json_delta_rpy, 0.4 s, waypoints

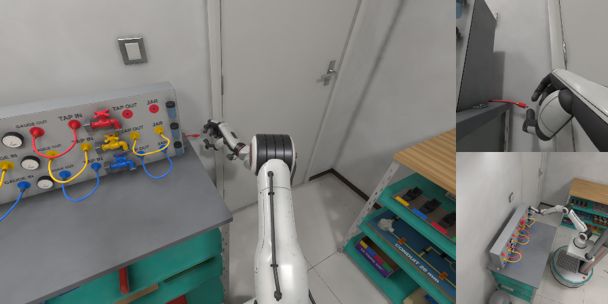R 873 -119 -8, 67 62 -41, 65 -22 73, 11, tips 24 43 155, 25 90 156, 9 61 106, -14 57 94, -31 56 85. Base. Head -23 38. Camera 21 121 594, 72 -31 -62, -40 -92 0

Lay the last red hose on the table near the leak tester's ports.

{"arm": {"position": {"x": 30.7, "y": 36.8, "z": -0.7}, "rotation": {"roll": -2.4, "pitch": -4.3, "yaw": 0.8}, "thumb": {"thumb_x": 0.1, "thumb_y": 0.1, "thumb_z": -0.5}, "index": {"index_x": -0.4, "index_y": 0.0, "index_z": -0.1}, "middle": {"middle_x": -0.1, "middle_y": 0.5, "middle_z": 0.1}, "ring": {"ring_x": 0.0, "ring_y": 0.0, "ring_z": -0.5}, "little": {"little_x": 0.4, "little_y": 0.0, "little_z": -0.4}}, "base": {"forward": 0.0, "left": -0.1, "turn_left": 0.0}}
